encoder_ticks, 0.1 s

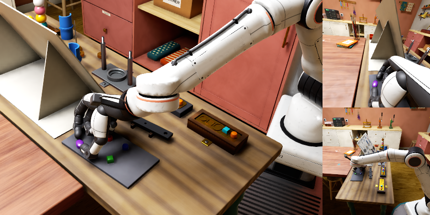R joints 32 29 84 -69 67 112, 587 -512 797, 35 -30 -89, -63 -78 1, 17, tips 24 40 154, 24 94 156, 9 62 106, -14 57 94, -30 56 85. Torso joints 259. Camera 1126 -75 1448, -73 -31 -61, -43 90 6
2417,2374,3003,1267,2809,3328,17,24,40,154,24,94,156,9,62,106,-14,57,94,-30,56,85,259

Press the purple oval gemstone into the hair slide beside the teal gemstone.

2416,2373,3003,1267,2810,3327,18,24,39,154,25,93,156,9,62,105,-14,57,94,-30,56,84,259
